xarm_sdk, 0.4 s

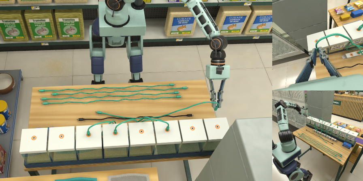R 669 431 1050, 70 0 -72, 0 -100 0, 12. Camera 1407 -89 2280, -56 10 -82, 9 99 6
arm.set_servo_cartesian([669.4, 431.5, 1050.5, 179.8, -44.2, 0.2])
arm.set_gripper_position(74)

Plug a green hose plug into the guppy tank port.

arm.set_servo_cartesian([740.8, 431.7, 1045.4, 180.1, -44.7, 0.2])
arm.set_gripper_position(0)
